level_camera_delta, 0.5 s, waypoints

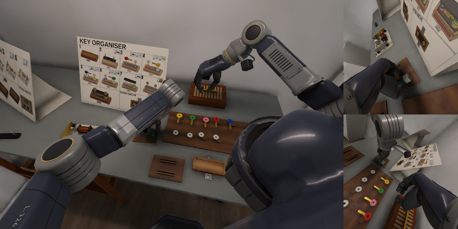R 133 406 475, 0 100 0, -99 -1 16, 13, tips 15 33 124, 23 61 125, 6 61 125, -10 40 66, -22 39 60. L -86 541 370, 14 99 -1, 99 -14 -6, 20, tips 15 -22 124, 15 -71 125, 6 -43 74, -10 -40 66, -22 -39 60. Base. Head -34 50. Camera 566, 0 76 65, 100 0 0

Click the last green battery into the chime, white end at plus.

R500500500500500500500t500500500m500501500r500500500l500500500 L501500500500502500492t501494500i500507500m501500499r500500499l501500499 B500500500 E501500
